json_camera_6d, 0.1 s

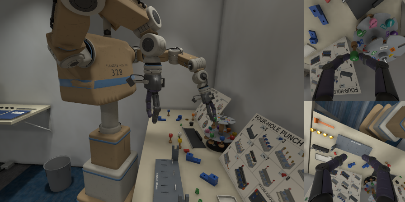R 1 53 558, -2 97 26, -28 -25 92, 38, tips 0 -27 146, 0 27 147. L 339 94 867, 33 94 2, 55 -21 81, 18, tips 0 18 146, 0 -17 146. Base. Camera 1291, 1 -97 -26
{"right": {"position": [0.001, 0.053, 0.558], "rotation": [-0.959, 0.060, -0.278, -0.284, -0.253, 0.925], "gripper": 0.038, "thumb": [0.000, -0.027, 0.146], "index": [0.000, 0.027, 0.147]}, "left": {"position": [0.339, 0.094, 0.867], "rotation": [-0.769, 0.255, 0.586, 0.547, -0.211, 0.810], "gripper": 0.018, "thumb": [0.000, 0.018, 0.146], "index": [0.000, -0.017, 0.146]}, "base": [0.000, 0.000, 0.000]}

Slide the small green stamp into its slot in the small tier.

{"right": {"position": [0.000, 0.053, 0.558], "rotation": [-0.959, 0.059, -0.278, -0.284, -0.252, 0.925], "gripper": 0.038, "thumb": [0.000, -0.027, 0.146], "index": [0.000, 0.027, 0.147]}, "left": {"position": [0.339, 0.095, 0.868], "rotation": [-0.769, 0.255, 0.586, 0.547, -0.212, 0.810], "gripper": 0.004, "thumb": [0.000, 0.005, 0.141], "index": [0.000, 0.000, 0.139]}, "base": [0.000, 0.000, 0.000]}
